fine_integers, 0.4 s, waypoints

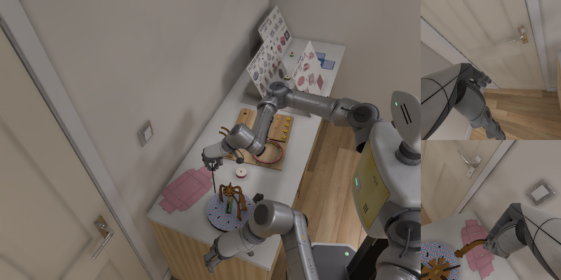R 663 -176 281, 7 -9 -99, 100 6 7, 0, tips 17 43 134, 18 57 135, 7 49 68, -11 47 60. L 569 250 414, 0 0 -100, -96 -29 0, 104, tips 9 10 133, 25 -112 135, 6 -113 135, -11 -113 131. Base. Camera 531 625 1310, 11 -68 -73, -99 -8 -7
66276,-17610,28097,20790,21993,-234,0,1737,4322,13368,1803,5687,13543,704,4851,6805,-1067,4712,5991,56909,24954,41423,25249,-18646,0,10370,877,994,13308,2488,-11241,13486,649,-11262,13530,-1132,-11321,13130,0,0,0

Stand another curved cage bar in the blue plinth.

61556,-6166,24040,22243,20265,-515,0,1938,6922,12168,2283,3078,12216,704,4850,6791,-1066,4718,5990,56904,25035,41394,25236,-18642,1,10370,876,994,13308,2488,-11241,13486,649,-11262,13530,-1132,-11321,13130,-15,9,0
